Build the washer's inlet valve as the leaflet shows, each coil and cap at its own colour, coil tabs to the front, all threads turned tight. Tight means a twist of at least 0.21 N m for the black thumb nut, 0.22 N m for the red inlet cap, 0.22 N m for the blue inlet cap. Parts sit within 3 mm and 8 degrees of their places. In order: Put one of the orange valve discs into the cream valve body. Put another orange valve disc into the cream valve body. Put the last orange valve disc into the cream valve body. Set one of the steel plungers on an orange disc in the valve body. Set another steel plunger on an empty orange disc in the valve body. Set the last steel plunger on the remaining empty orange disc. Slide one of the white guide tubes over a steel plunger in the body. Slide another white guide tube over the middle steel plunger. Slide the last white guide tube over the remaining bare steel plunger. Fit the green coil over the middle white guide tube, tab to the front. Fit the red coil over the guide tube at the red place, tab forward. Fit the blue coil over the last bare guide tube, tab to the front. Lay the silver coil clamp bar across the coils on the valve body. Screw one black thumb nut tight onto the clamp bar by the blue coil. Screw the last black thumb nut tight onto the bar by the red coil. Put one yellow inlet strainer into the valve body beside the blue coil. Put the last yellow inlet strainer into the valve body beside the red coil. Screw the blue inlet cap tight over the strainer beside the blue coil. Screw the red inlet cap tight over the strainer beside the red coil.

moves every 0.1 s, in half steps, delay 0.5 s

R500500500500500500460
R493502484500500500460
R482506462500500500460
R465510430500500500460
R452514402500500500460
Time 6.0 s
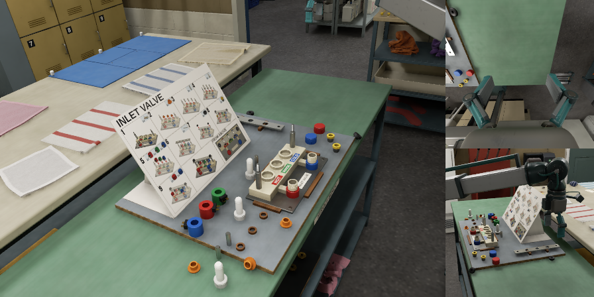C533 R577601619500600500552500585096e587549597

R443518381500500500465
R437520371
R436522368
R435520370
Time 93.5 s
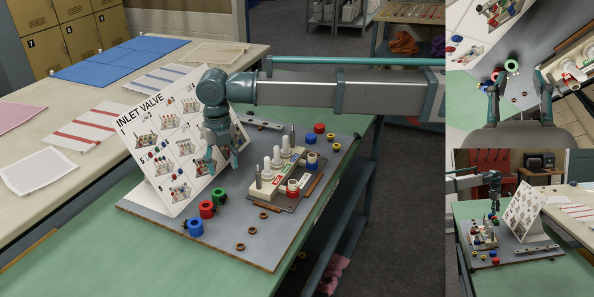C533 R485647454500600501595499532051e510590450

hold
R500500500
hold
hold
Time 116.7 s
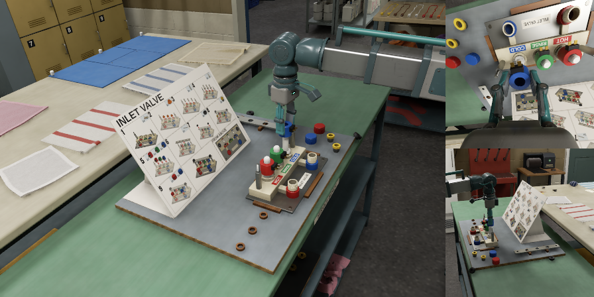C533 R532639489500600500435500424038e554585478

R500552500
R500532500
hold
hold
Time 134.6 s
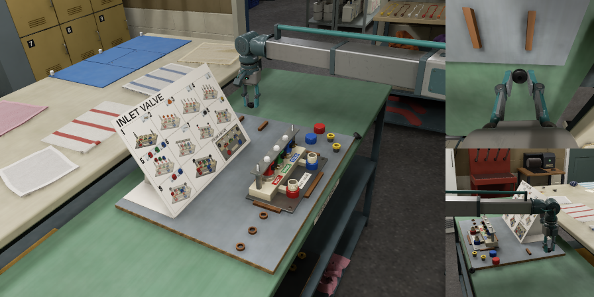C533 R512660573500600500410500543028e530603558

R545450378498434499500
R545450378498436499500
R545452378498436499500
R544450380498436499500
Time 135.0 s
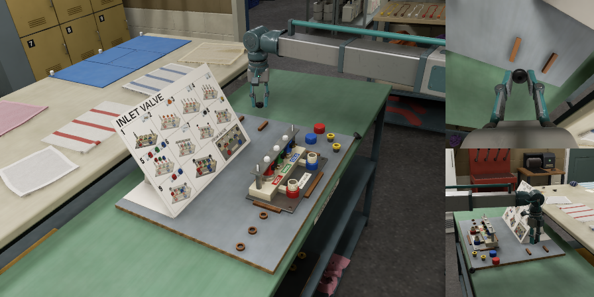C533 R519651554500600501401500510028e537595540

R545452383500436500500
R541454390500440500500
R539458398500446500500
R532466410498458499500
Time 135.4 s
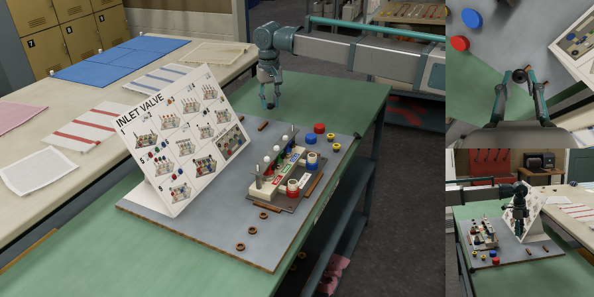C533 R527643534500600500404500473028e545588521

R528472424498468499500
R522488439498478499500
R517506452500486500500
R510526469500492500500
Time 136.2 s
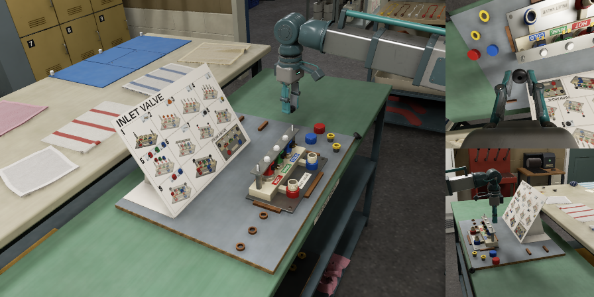C533 R538631503500600500431500427028e559578491

hold
hold
hold
hold
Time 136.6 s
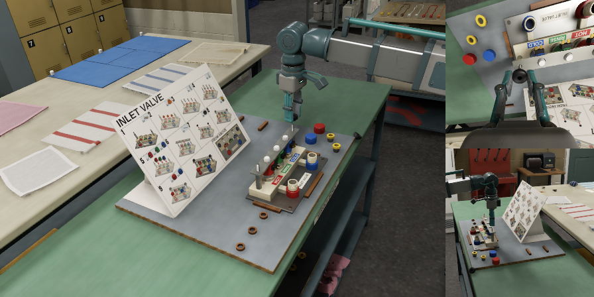C533 R539637500500600500433500426028e560582487

R499502502
R499504502
R499512502
R499522502
R500528500
R500530500
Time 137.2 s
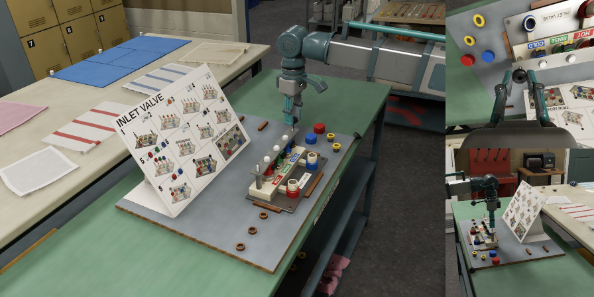C533 R539639500500600500433500426028e560584487

R500522500
hold
hold
hold
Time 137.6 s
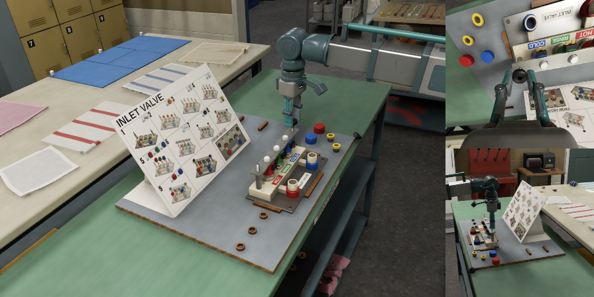C533 R539641500500600500433500426028e560585487

hold
R500502500500514500500
R500502500500536500500
R500502500500576500500
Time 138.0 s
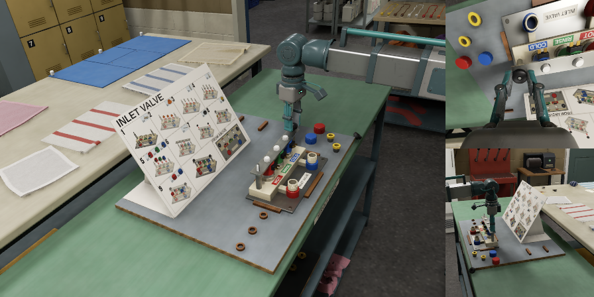C533 R539644500500600500433500426028e560589487

R502502501500616500500
R502502501500642500500
R502502501500654500500
R502502501500658500500
R500502500500658500500
R500502500500660500500
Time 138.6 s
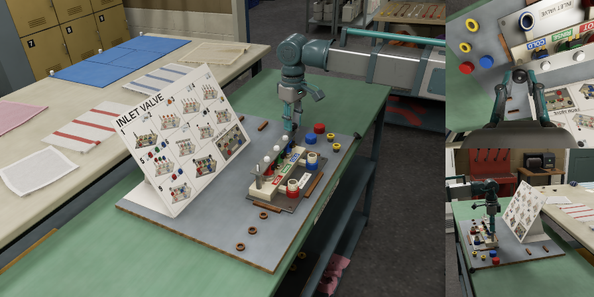C533 R539644500500600500422500438028e560589487

R501502498500660500500
R501502498500660500500
R501502498500658500500
R500502500500658500500
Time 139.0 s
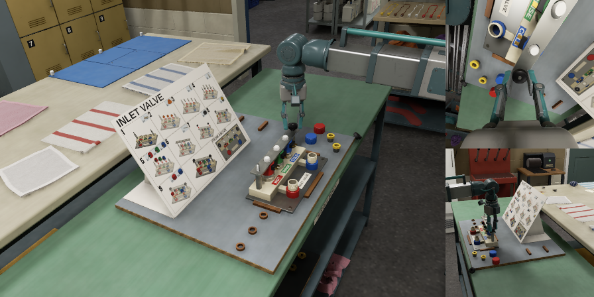C533 R539644500500600500401500515028e560589487

R500504500500658500500
R500504500500658500500
R498504499500658500500
R498504499500658500500
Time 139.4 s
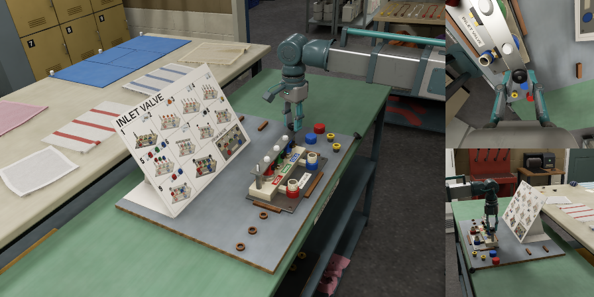C533 R539644500500600500449500586028e560589487

R498504499500658500500
R498504499500660500500
R498504499500660500500
R497504501500660500500
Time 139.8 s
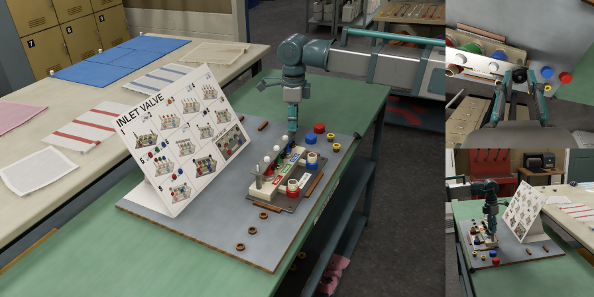C533 R539644500500600500535500594028e561589487

R499504502500658500500
R499504502500658500500
R499504502500658500500
R499506502500658500500
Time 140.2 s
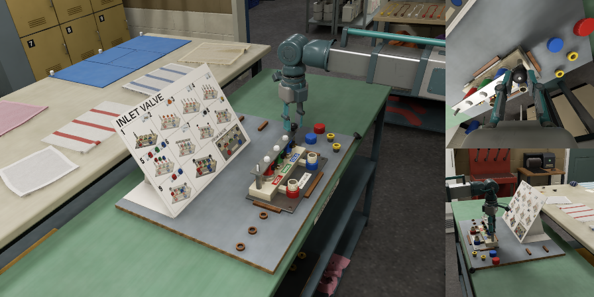C533 R539644500500600500595500532028e561589487

R499506502500658500500
R499506502500658500500
R499506502500652500500
R500506500500610500500
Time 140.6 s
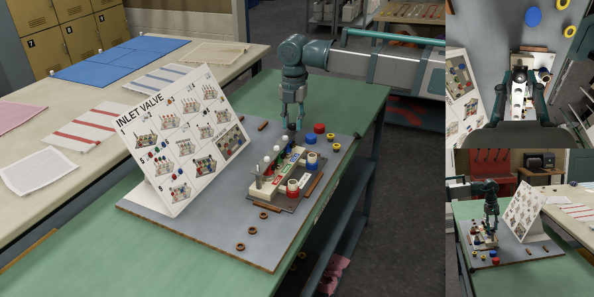C533 R539644500500600500585500447028e560589487

R500504500500562500500
hold
hold
hold
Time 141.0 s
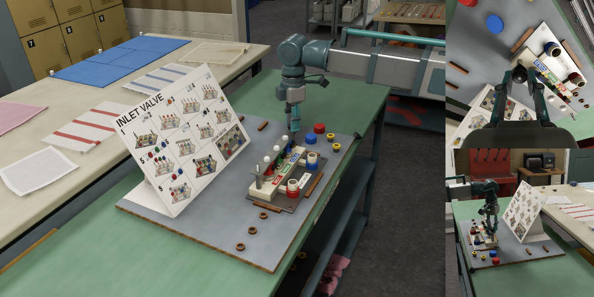C533 R539644500500600500512500401028e560589487

hold
R500504500498500499510
R500502500498492499508
R500502500498450499500
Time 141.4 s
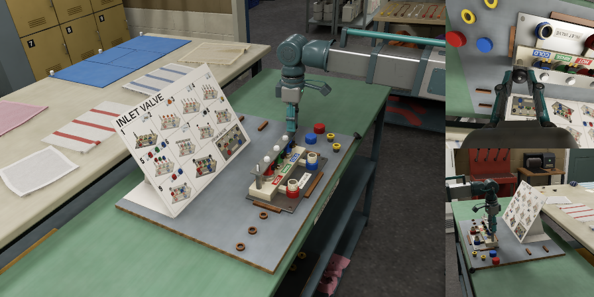C533 R539644500500600501465501406028e560589487

R500502500500402500500
R500500500499364502500
R500500500499348502500
R500500500500342500500
R500500500500342500500
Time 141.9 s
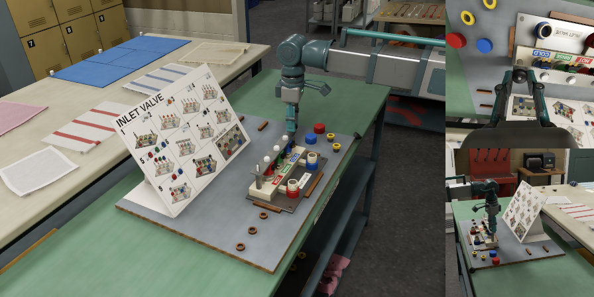C533 R539644500500600500465500407029e560589487

R500500500500342500500
R500500500500342500500
R500500500500340500500
R500500500500340500500
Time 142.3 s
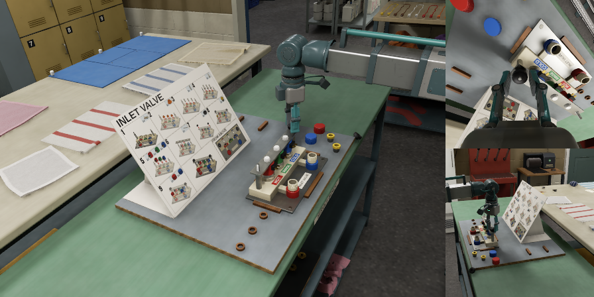C533 R539645500500600500526500403036e560589487

R500498500500340500500
R500500500500342500500
R500500500500342500500
R500500500500342500500
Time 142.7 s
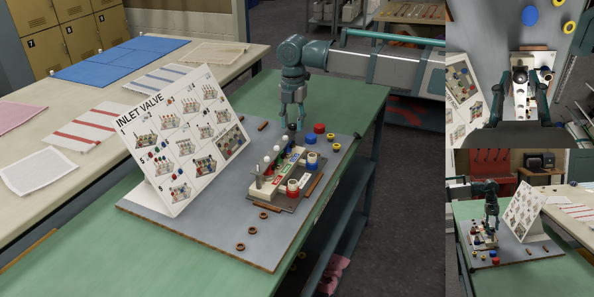C533 R539645500500600500591500459036e560589487

R500500500500342500500
R500500500500342500500
R500500500500342500500
R500500500500340500500
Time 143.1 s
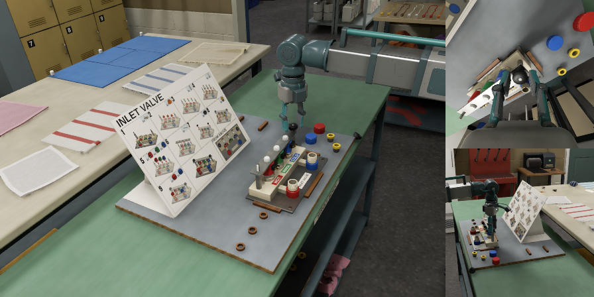C533 R539644500500600500589500546036e560589487

R502500501500340500500
R503500499500340500500
R501500498500342500500
R500500500500342500500
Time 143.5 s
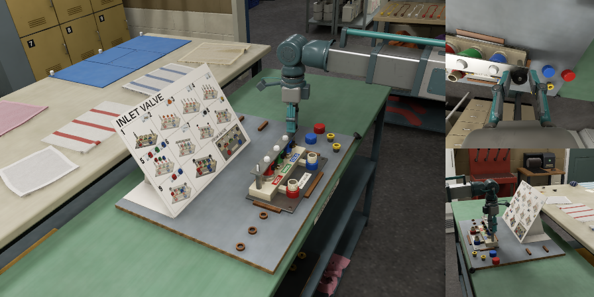C533 R539645500500600500521500598036e560589487

R500500500500342500500
R500500500500342500500
R500500500500342500500
R500500500500346500500
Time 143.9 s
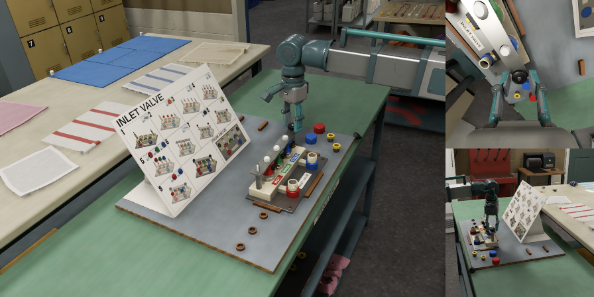C533 R539645500500600500437500577036e560589487

R500500500499374502500
R500500500499414502481
R500500500500466500500
R500500500500512500500
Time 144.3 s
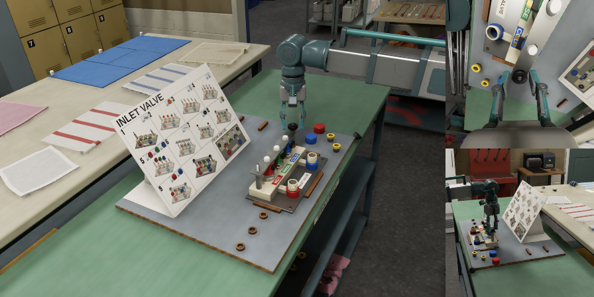C533 R539645500500600500400500500036e560589487

R500500500500568500500
R500500500500612500500
R500500500500642500500
R500500500500654500500
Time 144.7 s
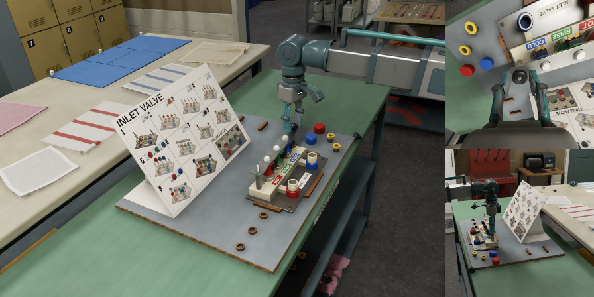C533 R539645500500600500426500432036e560589487

R500500500500658500500
R500500500500658500500
R500500500500658500500
R500500500500658500500
